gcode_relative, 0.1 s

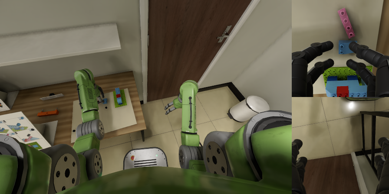R 388 -246 102, 0 0 -100, 0 100 0, 126, tips 18 -74 147, 18 74 147, -18 74 147, -18 -74 147. L 535 301 82, 0 0 -100, 99 11 0, 26, tips 18 22 146, 18 -20 146, -18 -19 146, -18 20 146. Base. Camera 101 -6 784, 52 -5 -86, -9 -100 0

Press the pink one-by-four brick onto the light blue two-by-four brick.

T2 G91 G1 X1.9 Y12.9 Z-3.3 A-0.1 B0.1 C6.9 S30.9
